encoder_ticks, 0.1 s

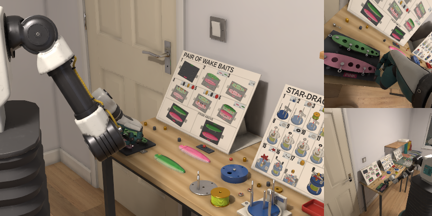R joints -17 27 106 -12 -87 90, 291 -457 24, 0 0 -100, 16 -99 0, 0, tips 18 36 106, 19 54 108, 7 43 68, -10 41 61, -21 40 55. Torso joints 443. Base. Camera -1343 -219 837, 91 -20 -38, -22 -98 -2
1852,2350,3257,1912,1064,3074,0,18,36,106,19,54,108,7,43,68,-10,41,61,-21,40,55,443,0,0,2048

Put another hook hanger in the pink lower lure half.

1851,2353,3263,1915,1059,3075,0,18,38,105,20,52,107,7,43,69,-10,40,61,-21,40,55,443,0,0,2048
